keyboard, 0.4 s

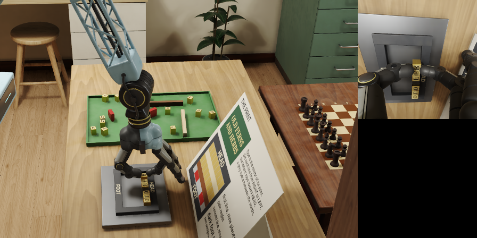R -66 984 1216, 7 100 0, 99 -7 13, 10, tips 0 -19 158, 30 97 176, 0 15 161, -30 100 175. Camera 1030, 2 55 84, 100 -3 0

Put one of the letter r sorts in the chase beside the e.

> d1 f6 s2 x10
